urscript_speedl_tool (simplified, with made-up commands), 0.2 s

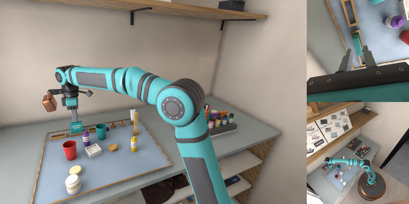R -378 443 721, 0 100 0, 39 0 -92, 28. Camera 557, 2 42 91, 100 -5 0

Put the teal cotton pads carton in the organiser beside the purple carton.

speedl(in_tool([-0.006, 0.000, 0.055, 0.00, 0.00, -0.07]), a=5)
rq_move(189)
